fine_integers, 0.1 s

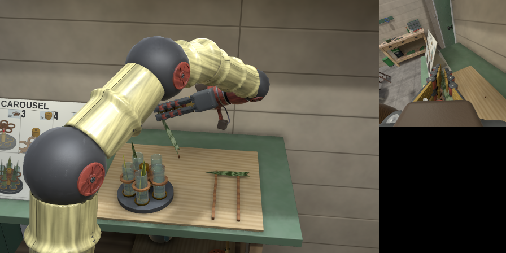R 564 -301 1128, 50 76 -41, 76 -62 -21, 7. Camera -454 -66 1665, 83 -26 -49, -29 -96 1
56367,-30093,112834,-20662,-8146,-11690,711

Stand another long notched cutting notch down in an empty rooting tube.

57194,-26098,112518,-20688,-8164,-11678,0
